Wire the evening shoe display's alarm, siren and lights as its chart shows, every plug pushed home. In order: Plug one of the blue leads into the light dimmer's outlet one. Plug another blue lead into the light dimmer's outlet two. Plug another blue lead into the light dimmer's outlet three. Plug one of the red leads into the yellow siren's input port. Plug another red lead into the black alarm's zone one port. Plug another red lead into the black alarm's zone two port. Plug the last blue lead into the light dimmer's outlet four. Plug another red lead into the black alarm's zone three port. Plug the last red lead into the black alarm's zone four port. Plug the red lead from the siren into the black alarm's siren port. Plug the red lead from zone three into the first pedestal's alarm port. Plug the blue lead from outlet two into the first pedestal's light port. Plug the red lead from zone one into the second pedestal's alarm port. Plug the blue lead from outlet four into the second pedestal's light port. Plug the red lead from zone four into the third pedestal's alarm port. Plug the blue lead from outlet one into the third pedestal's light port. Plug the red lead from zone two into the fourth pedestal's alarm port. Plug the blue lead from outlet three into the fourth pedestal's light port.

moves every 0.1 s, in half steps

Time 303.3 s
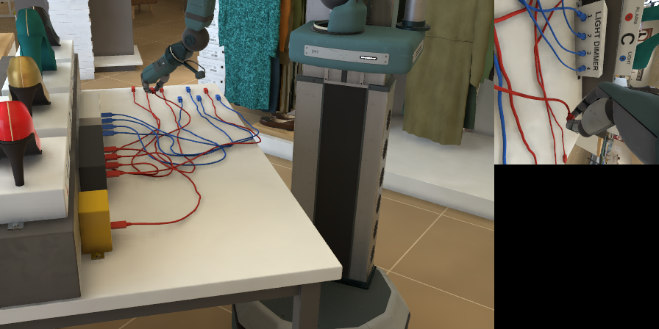C524 R432639691479572566411514456000t515537624i516559626m507544565e491509663

R520494388505472493500
R520498388505470493500m500501498
R519500387506468491500
R519502387506468491500
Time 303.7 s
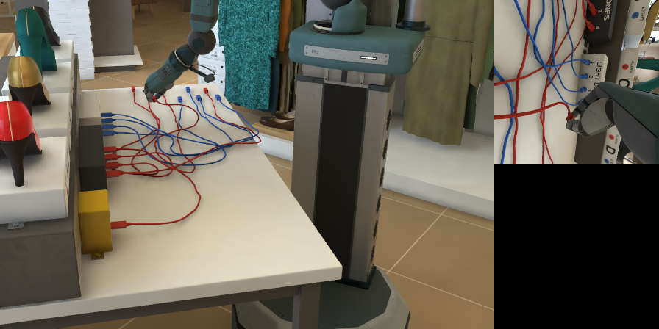C524 R437638667468571563424521438000t515537624i516559626m507545563e490505650

R520504388507466494500
R520504388507466494500
R519504385507464494500
R519504385507464494500
